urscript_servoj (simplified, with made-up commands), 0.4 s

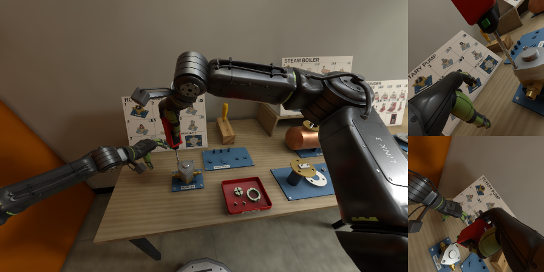R joints 108 20 -86 101 78 -73 55, 475 45 282, 2 3 -100, 87 50 3, 36, tips 15 22 124, 22 72 126, 4 72 125, -13 65 122, -28 85 110. L joints 69 55 -82 110 42 -35 40, 541 140 88, 29 -18 -94, -79 51 -34, 92, tips 15 7 124, 23 -100 126, 6 -100 125, -10 -40 66, -21 -39 60. Torso joints 358. Base. Head -8 40. Camera 105 -10 557, 76 -11 -65, -14 -99 0
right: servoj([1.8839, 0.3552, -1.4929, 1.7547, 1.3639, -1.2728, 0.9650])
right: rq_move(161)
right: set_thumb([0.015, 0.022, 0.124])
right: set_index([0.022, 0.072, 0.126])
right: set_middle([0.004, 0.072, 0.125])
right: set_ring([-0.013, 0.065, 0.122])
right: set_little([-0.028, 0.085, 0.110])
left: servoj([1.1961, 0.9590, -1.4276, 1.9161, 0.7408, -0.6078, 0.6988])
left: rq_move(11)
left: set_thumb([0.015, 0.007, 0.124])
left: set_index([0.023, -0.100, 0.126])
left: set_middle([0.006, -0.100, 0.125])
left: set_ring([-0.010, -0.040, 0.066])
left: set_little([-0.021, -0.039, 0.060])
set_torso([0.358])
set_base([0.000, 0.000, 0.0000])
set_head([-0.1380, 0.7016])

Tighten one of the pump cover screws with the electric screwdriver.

right: servoj([1.8705, 0.3557, -1.5054, 1.7605, 1.3553, -1.2686, 0.9701])
right: rq_move(205)
right: set_thumb([0.021, 0.059, 0.110])
right: set_index([0.021, 0.049, 0.119])
right: set_middle([0.004, 0.058, 0.121])
left: servoj([1.1971, 0.9580, -1.4282, 1.9138, 0.7431, -0.6073, 0.6971])
left: rq_move(12)
set_base([0.000, 0.000, -0.0001])
